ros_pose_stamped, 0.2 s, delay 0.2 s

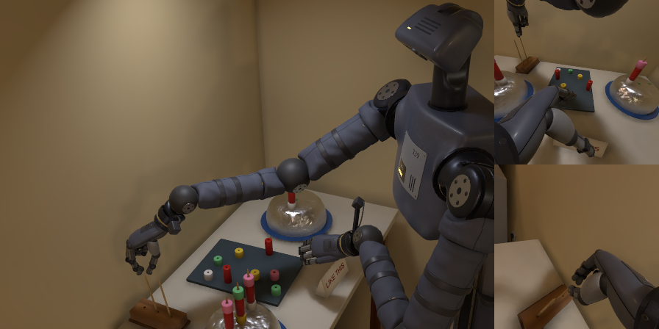R 764 -126 988, 12 10 -99, 99 -4 12, 8, tips 14 31 124, 16 56 126, 4 52 123, -10 40 66, -21 39 60. L 271 -198 926, -15 -65 -75, -98 22 0, 96, tips 15 12 123, 21 -106 124, 4 -106 125, -13 -107 122, -28 -104 102. Camera 559 1065 1907, -6 -88 -48, -99 11 -7
right_pose: {position: {x: 0.7644, y: -0.1257, z: 0.9879}, orientation: {x: 0.718, y: 0.691, z: 0.080, w: 0.005}}
right_gripper: {position: 0.0077}
right_thumb: {thumb_x: 0.0141, thumb_y: 0.0315, thumb_z: 0.1240}
right_index: {index_x: 0.0163, index_y: 0.0564, index_z: 0.1256}
right_middle: {middle_x: 0.0041, middle_y: 0.0519, middle_z: 0.1234}
right_ring: {ring_x: -0.0100, ring_y: 0.0404, ring_z: 0.0663}
right_little: {little_x: -0.0209, little_y: 0.0390, little_z: 0.0595}
left_pose: {position: {x: 0.2708, y: -0.1976, z: 0.9260}, orientation: {x: 0.585, y: -0.729, z: 0.222, w: 0.278}}
left_gripper: {position: 0.0960}
left_thumb: {thumb_x: 0.0151, thumb_y: 0.0120, thumb_z: 0.1231}
left_index: {index_x: 0.0211, index_y: -0.1057, index_z: 0.1242}
left_middle: {middle_x: 0.0040, middle_y: -0.1062, middle_z: 0.1253}
left_ring: {ring_x: -0.0125, ring_y: -0.1069, ring_z: 0.1215}
left_little: {little_x: -0.0281, little_y: -0.1044, little_z: 0.1022}

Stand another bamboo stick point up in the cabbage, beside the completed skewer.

right_pose: {position: {x: 0.7606, y: -0.1255, z: 0.9613}, orientation: {x: 0.718, y: 0.691, z: 0.080, w: 0.005}}
right_gripper: {position: 0.0072}
right_thumb: {thumb_x: 0.0141, thumb_y: 0.0316, thumb_z: 0.1240}
right_index: {index_x: 0.0162, index_y: 0.0562, index_z: 0.1255}
right_middle: {middle_x: 0.0039, middle_y: 0.0516, middle_z: 0.1232}
right_ring: {ring_x: -0.0101, ring_y: 0.0408, ring_z: 0.0663}
right_little: {little_x: -0.0207, little_y: 0.0392, little_z: 0.0591}
left_pose: {position: {x: 0.2710, y: -0.1975, z: 0.9259}, orientation: {x: 0.585, y: -0.729, z: 0.222, w: 0.278}}
